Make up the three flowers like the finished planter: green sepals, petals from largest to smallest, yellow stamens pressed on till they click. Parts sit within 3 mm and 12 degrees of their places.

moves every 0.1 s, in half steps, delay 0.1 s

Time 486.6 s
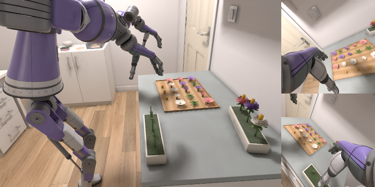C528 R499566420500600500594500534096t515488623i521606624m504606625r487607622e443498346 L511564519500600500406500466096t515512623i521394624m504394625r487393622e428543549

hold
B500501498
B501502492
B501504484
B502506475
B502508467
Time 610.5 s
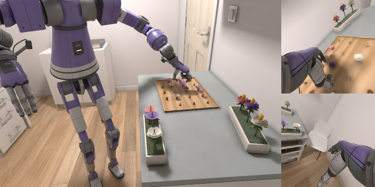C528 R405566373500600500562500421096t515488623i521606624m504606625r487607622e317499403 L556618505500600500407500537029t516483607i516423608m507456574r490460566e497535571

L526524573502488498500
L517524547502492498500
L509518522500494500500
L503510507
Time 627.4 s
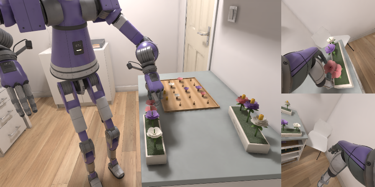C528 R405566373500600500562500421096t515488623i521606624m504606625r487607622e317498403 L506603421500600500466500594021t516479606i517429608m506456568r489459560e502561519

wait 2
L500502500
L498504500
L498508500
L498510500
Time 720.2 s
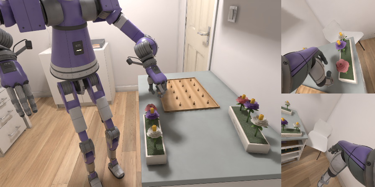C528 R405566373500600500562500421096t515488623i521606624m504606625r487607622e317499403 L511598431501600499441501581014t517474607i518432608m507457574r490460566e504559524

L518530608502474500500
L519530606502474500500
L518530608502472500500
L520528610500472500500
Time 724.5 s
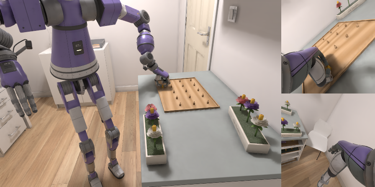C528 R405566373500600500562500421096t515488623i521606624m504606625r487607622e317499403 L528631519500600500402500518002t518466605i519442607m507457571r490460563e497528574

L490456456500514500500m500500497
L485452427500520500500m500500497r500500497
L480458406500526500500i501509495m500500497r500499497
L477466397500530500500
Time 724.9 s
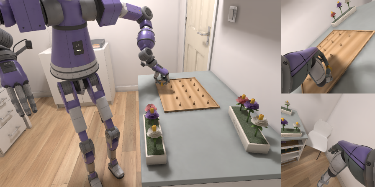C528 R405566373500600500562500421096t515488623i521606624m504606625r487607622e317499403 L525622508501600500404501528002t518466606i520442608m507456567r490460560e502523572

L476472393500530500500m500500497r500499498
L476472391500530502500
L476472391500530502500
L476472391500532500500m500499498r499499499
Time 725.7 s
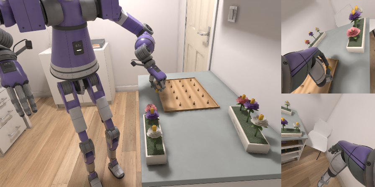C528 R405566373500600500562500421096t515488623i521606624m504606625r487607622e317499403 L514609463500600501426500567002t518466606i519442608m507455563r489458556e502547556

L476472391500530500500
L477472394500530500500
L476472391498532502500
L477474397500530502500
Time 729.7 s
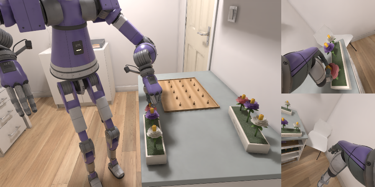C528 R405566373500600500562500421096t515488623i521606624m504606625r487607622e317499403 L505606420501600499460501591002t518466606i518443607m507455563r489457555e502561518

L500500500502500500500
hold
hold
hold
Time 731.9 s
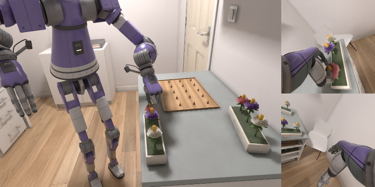C528 R405566373500600500562500421096t515488623i521606624m504606625r487607622e317499403 L505605420501600499460501591011t518472607i518437608m507456564r489457556e502561518

Lt499500499m500500506r500501505
L500498500t499500499i499496500m500500506r501501505
L500482500t499506500i498491500r501501504
L500464500t498508501i498491500r500501503
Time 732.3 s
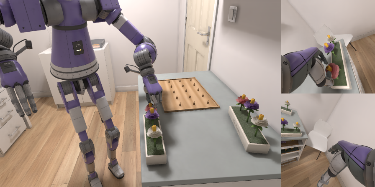C528 R405566373500600500562500421096t515488623i521606624m504606625r487607622e317499403 L505605420501600499460501591017t517476606i517431608m507456572r490459563e502561518

L497440504t499506501i499494500m500500501r500501502
L495418509t500503500
L487408522
L478410537
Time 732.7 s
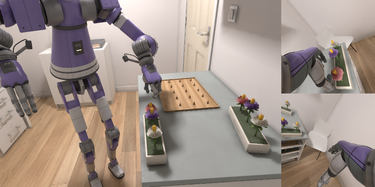C528 R405566373500600500562500421096t515488623i521606624m504606625r487607622e317499403 L504593421501600499460501591028t515483607i516423608m507457574r490460566e505558518

L470418550
L465430557
L471450548
L481470532
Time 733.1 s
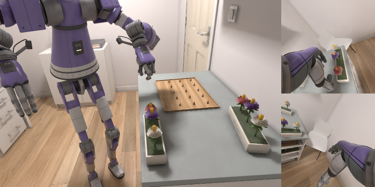C528 R405566373500600500562500421096t515488623i521606624m504606625r487607622e317499403 L498575432501600499460502591029t516484607i516423608m507457574r490460566e509554522

L489486517
L497496506
hold
hold
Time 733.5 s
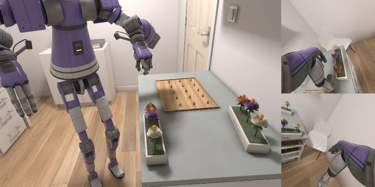C528 R405566373500600500562500421096t515488623i521606624m504606625r487607622e317499403 L496572435501600499460501591029t516484607i516423608m507457574r490460566e510552524

hold
hold
hold
hold
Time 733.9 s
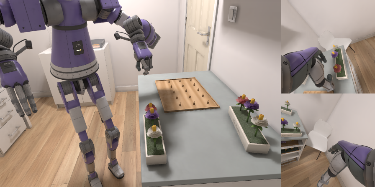C528 R405566373500600500562500421096t515488623i521606624m504606625r487607622e317499403 L496572435501600499460501591029t516484607i516423608m507457574r490460566e510552524

hold
hold
hold
hold
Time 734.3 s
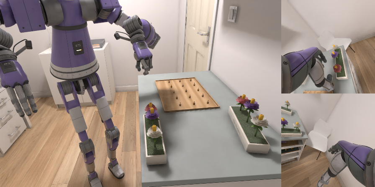C528 R405566373500600500562500421096t515488623i521606624m504606625r487607622e317499403 L496572435501600499460501591029t516484607i516423608m507457574r490460566e510552524

done
